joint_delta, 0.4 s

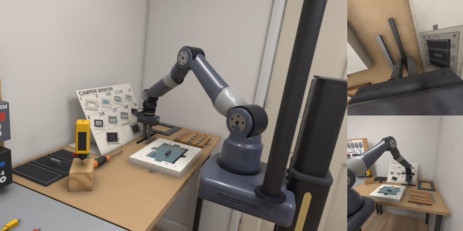R joints 25 64 60 0 55 -115, 583 -243 14, 0 0 -100, 100 0 0, 15. Torso joints 532. Base. Camera -28 899 481, 37 -90 -25, -91 -40 11

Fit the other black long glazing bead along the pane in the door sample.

R500496502501501500485 B500500500
